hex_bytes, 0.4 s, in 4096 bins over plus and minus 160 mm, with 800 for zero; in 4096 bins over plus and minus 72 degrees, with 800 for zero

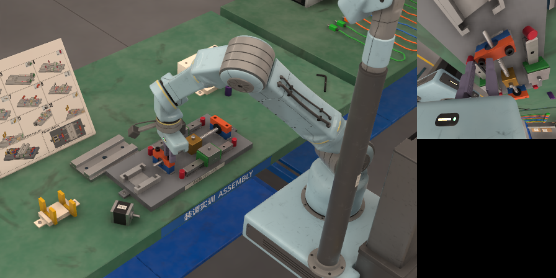R -56 1138 1333, 0 100 0, -47 0 88, 21. Base. Camera 1217, 3 63 77, 100 -4 0

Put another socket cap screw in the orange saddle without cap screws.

643A396BE80280060DB6B800800800
